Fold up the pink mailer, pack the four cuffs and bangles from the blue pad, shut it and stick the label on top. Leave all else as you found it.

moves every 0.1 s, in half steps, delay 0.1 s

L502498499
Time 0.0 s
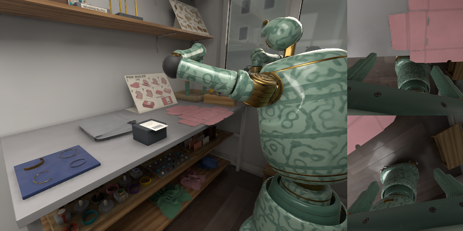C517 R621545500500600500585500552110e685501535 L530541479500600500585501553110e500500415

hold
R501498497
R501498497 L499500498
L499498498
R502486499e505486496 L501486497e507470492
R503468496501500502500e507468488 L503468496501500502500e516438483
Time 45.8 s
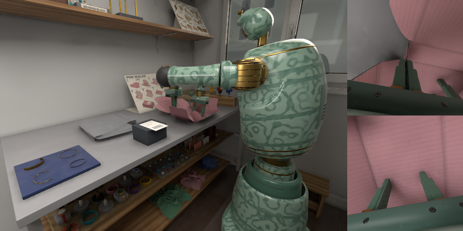C517 R538582512489599487423500564057e603519561 L500569505499600501567500575003e491512434

L532502474512502512500
L532510474512500512500
L530516474511500513500
L526524476511500513500
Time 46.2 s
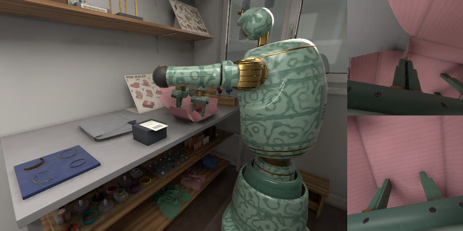C517 R538582512489599487423500564057e603519561 L506569499487598512567499575003e488511426

L523528480510500511500
L521532483509502509500
L514534487508500507500
L509534491505500506500
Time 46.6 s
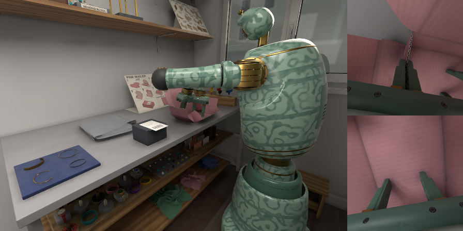C517 R538582512489599487423500564057e603519561 L511573495478595521567499574003e487514422

L505528496502500504500
L502518499
hold
hold
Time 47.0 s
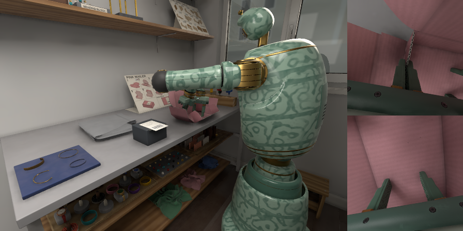C517 R538582512489599487423500564057e603519561 L512576494475594523567500574003e487516421

hold
L499512498499498498500
L501516497
L501514497499498498500
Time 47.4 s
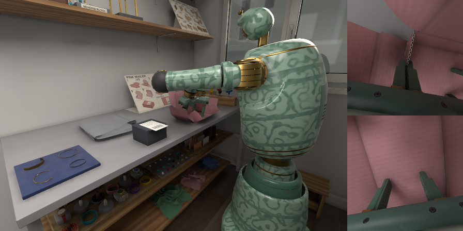C517 R538582512489599487423500564057e603519561 L512576494475594523567500575003e487517421

hold
hold
R509474509502502499473 L497508499499498498490
R515430517502504499500
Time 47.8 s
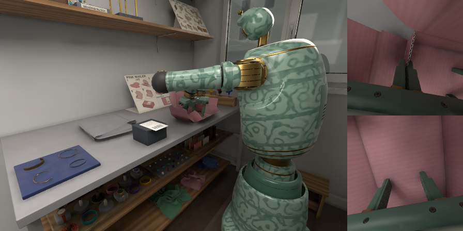C517 R538582512489599487423500564057e603519561 L513577494475594523566499575003e487517421

R520402519503504501500 L498508501497500499500
R529406519504504500500
R551434522513502500500
R574464524520502499500
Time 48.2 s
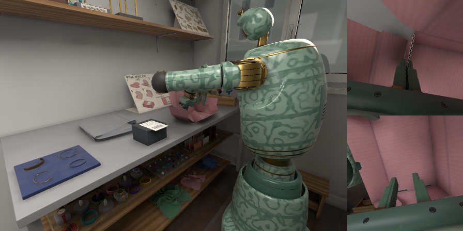C517 R544562517488599491425497566030e609506564 L513577494475594523566500575002e487517421

R587478524523502498500 L499508498
R582484522523502498500
R550492511515502499500
R517498503
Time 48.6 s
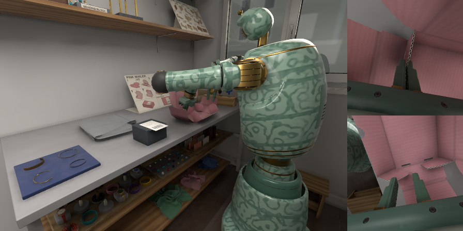C517 R561558522488599508425486565030e619497568 L513577494475594523566500575002e487517421

R503500501
hold
hold
R500512500
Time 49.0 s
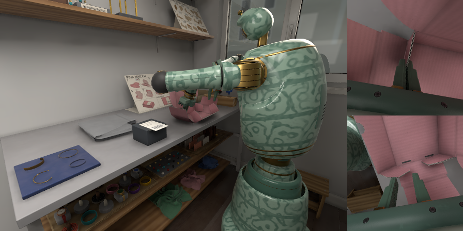C517 R562558522488599509426486565030e620496568 L512577494475594523566500575002e487517421

R498524501
R498528501
R498526501
R488516508
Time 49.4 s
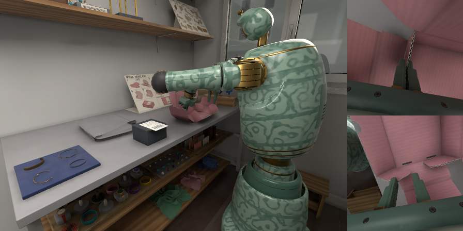C517 R562562522489599509426486566030e620498568 L512577494474594523566500575002e487517421

R480514519
R476514523
R477514520
R477516520
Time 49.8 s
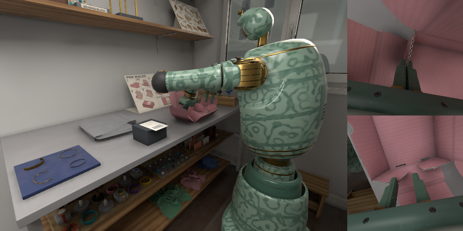C517 R558563526489599508426486566029e619500568 L512577494474594523566500575002e487517421

R477516520
R477518520
R476520518
R479524517
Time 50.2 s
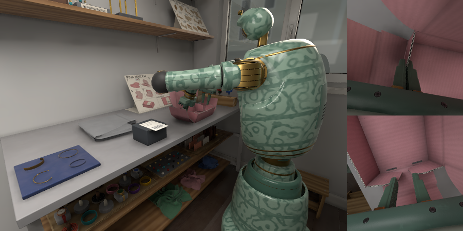C517 R553565530489599508426486566030e617503568 L512577494474594523566500575002e487517421

R483524515500500500500
R489518510
R496514506
hold
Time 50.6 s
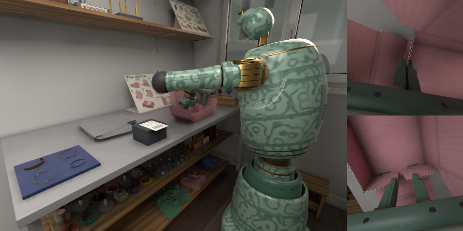C517 R549568532489599508426486565029e616505568 L512577494474594523566500575002e487517421

hold
hold
L500508500498498496534
hold
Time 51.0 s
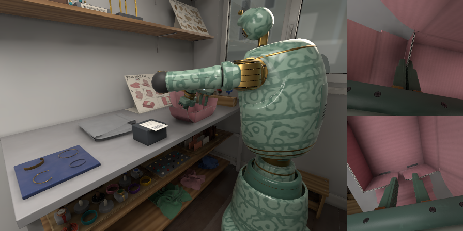C517 R549568533488599508426486565028e616505568 L512577494474594523566500575002e487517421

hold
hold
L500494500500500500500
L502462499
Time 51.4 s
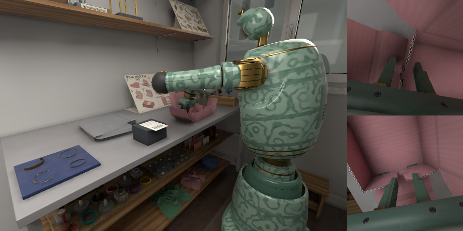C517 R549568533488599509426485565029e616505568 L513577494475594522566499575036e487517421

L503428496
L497416490502502495500
L489414483504502489500
L480416477506504484500
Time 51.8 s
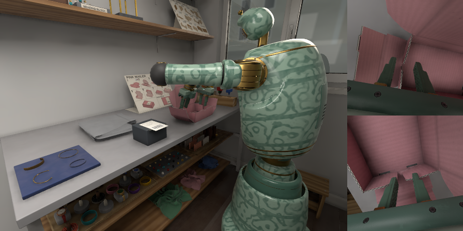C517 R549568533488599509426485565029e616505568 L512562492478594524566497575036e487509419

L476422474508506480500
L483452484506504486500
hold
R499512503499500498500 L497500504
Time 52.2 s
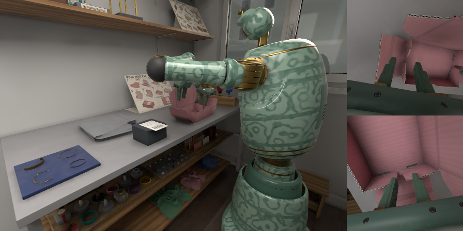C517 R549568533488599509426485565029e616505568 L509549487488595530568486572036e486503406

hold
hold
hold
hold
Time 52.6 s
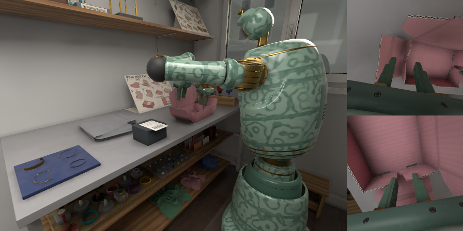C517 R549568533488599509426485565029e616505568 L509549487488595529568486572036e486503406

L496502502
hold
L499502503
hold
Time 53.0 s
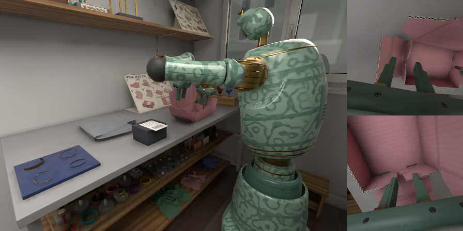C517 R549568533488599509426485565029e616505568 L508549488488595529568486572036e486503406

hold
hold
hold
L474510479511504490500
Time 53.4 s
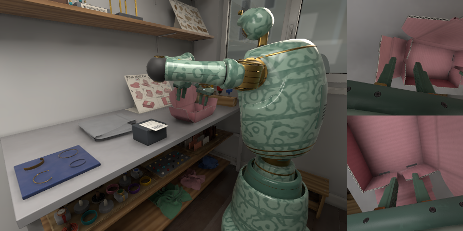C517 R549568533488599509426485565029e616505568 L509549488488595529568486572036e486503406

L449520460521508479500
L438524450525510474500
L439522452526510476500
L442522453526508476500
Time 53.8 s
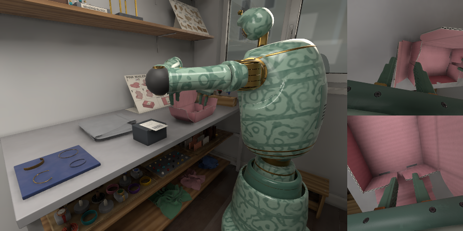C517 R549568533488599509426485565029e616505568 L498553479505590544568465565036e487512387

L444524458525508479500
L467536478519506484500
L494548501511504490500
L505554511508504494500
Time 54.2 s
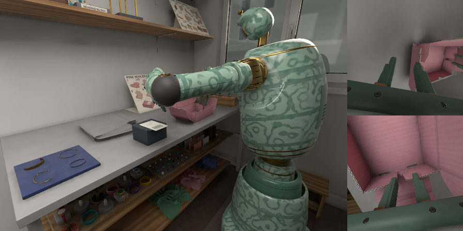C517 R549568533488599509426485565029e616505568 L489560472519580557565446554036e493517370

L509548514508502494500
L517530521
L525508528498500501500
L524490526488498508500
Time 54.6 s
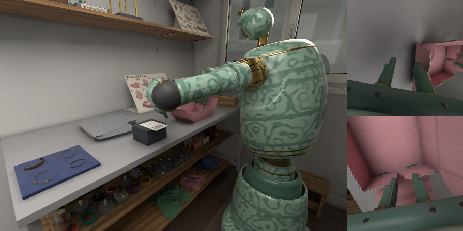C517 R549568533488599509426485565029e616505568 L493569475523577560564442551036e493521371

L519480520481494516500
L523472524482494518500
L532470533485494514500
L535478541488496508500
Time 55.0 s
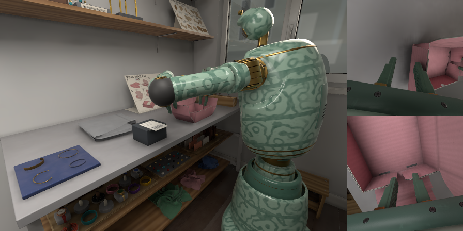C517 R549568533488599509426485565029e616505568 L498563481512585551567455559036e490520380

L537488544
L540498545501500502500
L540506545504500503500
L535516541505502506500
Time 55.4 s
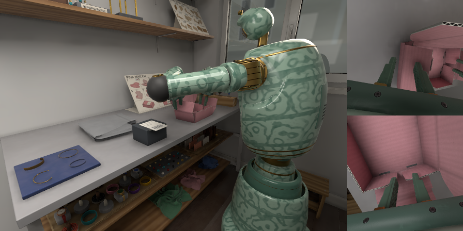C517 R549568533488599509426485565029e616505568 L506561491508587549567459562036e487519392

L529526533507500510500
L519526520507498514500
L509524509506496522500
L502524504504494527500
